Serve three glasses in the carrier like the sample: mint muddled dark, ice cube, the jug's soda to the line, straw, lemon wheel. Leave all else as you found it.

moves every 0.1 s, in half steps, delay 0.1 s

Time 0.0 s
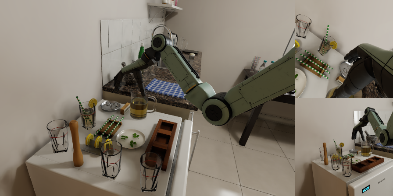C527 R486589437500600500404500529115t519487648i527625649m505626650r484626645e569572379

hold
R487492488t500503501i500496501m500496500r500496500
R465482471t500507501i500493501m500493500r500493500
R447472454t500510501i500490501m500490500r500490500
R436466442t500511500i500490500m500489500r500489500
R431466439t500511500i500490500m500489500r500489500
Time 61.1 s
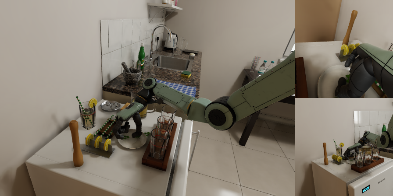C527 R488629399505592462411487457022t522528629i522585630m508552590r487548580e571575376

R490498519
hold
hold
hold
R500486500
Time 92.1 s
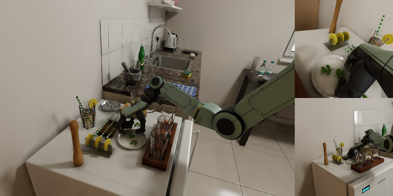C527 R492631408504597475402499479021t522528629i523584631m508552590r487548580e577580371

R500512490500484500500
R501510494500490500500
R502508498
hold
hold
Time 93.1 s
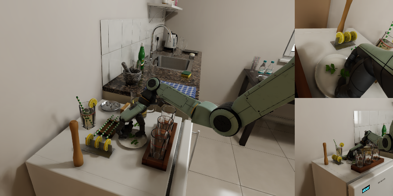C527 R492634406508597475405500469021t523528629i523584631m508552590r487548580e575578373

hold
Rt500504500i501495500
Ri501496500
Rt500502500i500497500
Rt500498500i500499500
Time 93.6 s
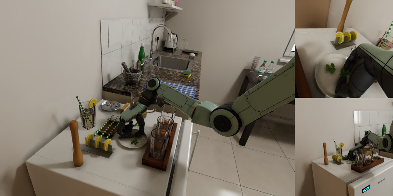C527 R492634406508597475405499469014t523532628i524578631m508552590r487548580e575578373

R498496498t500501500i500498499m500500497r500500498
R500486500t500502499i500497498m500499496r500500496
R502476502t500504499i501496498
R507466503502502500500t500502500i500497500m500500496r500500496
R522452507504506501500t500501500m500500496r500500497
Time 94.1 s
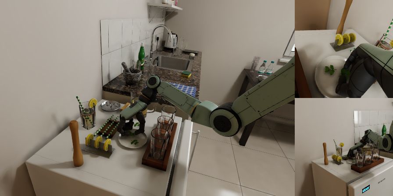C527 R492630406507597475405499469012t523533628i524576629m508551586r487548576e575578373

R540440516506510501500i500498500r500501497
R553432519508512500500m500501498
R558426520510512500500
R560426522510514500500t500503498i501496499m500501499r500501499
R562430523510514500500t500504498m500500498r500501498
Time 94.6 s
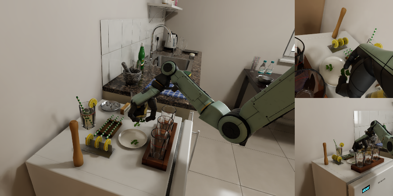C527 R504612411504598483402500479012t523533629i524576630m508553582r487549573e582582369

R567436526510516500500m500500498
R572444529512518499500m500500497r500500498
R579464532513518501500
R582488529513518501500
R571510525512516499500t500502499i500496499
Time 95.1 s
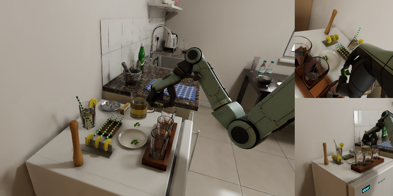C527 R524598419500600494400499495012t522534629i524576631m508553579r487550570e591585367

R551522519510512498500m500500501
R527518510i500497499m500500502r500500501
R507508505502502500500r500500502
Rt500501498m500500503
Ri500498499m500500503r500499503
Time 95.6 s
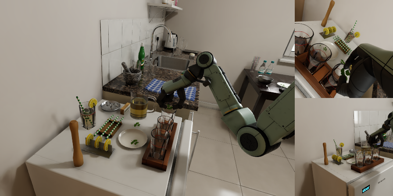C527 R533601423499600500400499503012t522534630i523576631m508553580r487550572e598588361

Rt500500499r500499502
Ri500499500m500500499r500500499
Rt500500501i500500501m500500498
Ri500501500
Rt500499500m500500499
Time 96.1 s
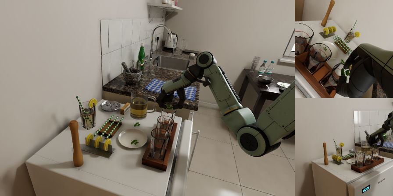C527 R533601423499600500400499503013t522533630i523577632m508553581r487550572e598588361

Ri500502499
Rt500496500i499503500
Rt500493501i499508500m500500502r500500502
Rt500496500i499506500m500500506r500499505
Rm500500507r500499506
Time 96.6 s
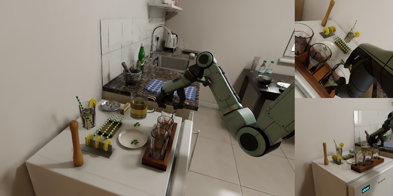C527 R533601423499600500400499503021t522528630i523582631m508553581r487550572e598588361

Rt500501499m500500506r500499505
Rr500499503
Rm500500502r500500502
hold
R495500497r500500501
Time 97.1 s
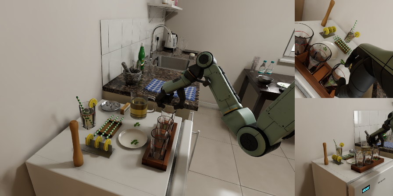C527 R533601423499600500400499503022t522528629i522584631m508553589r487548579e598588361

R476496485493496497500
R453492471487490497500
R429498458481486498500
R415506449477482497500
R410514444475482497500
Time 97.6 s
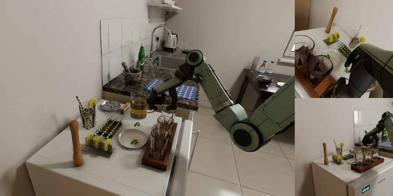C527 R521601415502599489400502494022t522528629i522585631m508553589r487548580e593586365

R414524445475482497500
R424546451479484496500
R434568461481488498500
R450588470486492501500
R464596477490494502500
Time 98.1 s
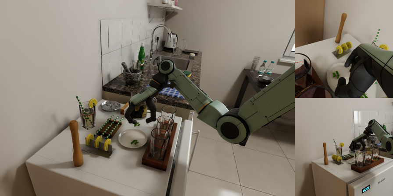C527 R501613401510595470402503479022t522528629i522585631m508553589r487548580e581582369

R476584483494496501500
R483564489496496501500
R490536494
hold
hold
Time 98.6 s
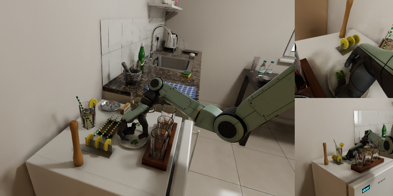C527 R495630397511593466403502475022t522528629i522585631m508553589r487548580e578581369

hold
hold
R503510495500504500500
R506520490500508500500
R506518490
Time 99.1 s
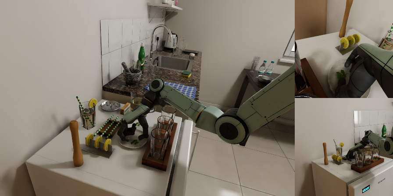C527 R496631397510593466403502477022t522528629i522585631m508553589r487548580e579581368

R503512495
hold
hold
hold
Rt499504500i500496500
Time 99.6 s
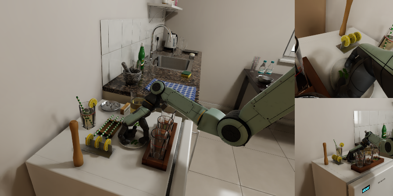C527 R496633396510593466402503479022t523528629i522585631m508553589r487548580e580582366

Rt500505500i501495500
Ri501495500
Rt500504500i501495500
hold
Rt499497499i500499499
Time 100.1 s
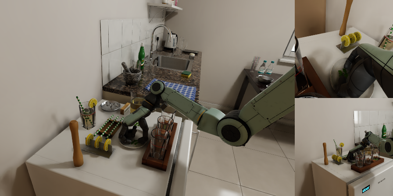C527 R496633396510593466402503479014t523532629i523579631m508553589r487548580e580582367

Rt499500499i500498499m500500499r500500499
Rt500502498i500497498m500500496r500500496
hold
Rt500503499i500496499m500500496r500500496
Rm500500496r500500497
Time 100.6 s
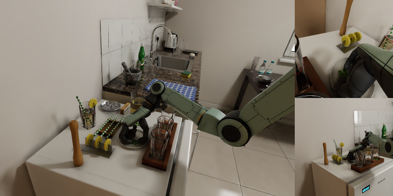C527 R496633396510593466402502478014t523532628i523578630m508553586r487548576e580582366

Rm500500496r500500497
Ri501496499m500500496r500500497
R500498500m500500496r500501497
R500490500
R500480500
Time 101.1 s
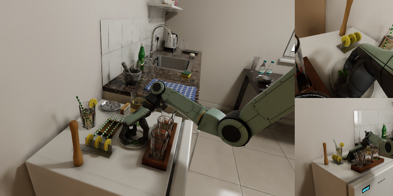C527 R496633396509593466402502479014t523532628i524578631m508553580r487549571e581582366

R500472500t500503499i501495498m500501499r500501498
R502458500500502500500
R504436499r500501499
R510420500504506499500
R519410502506510501500
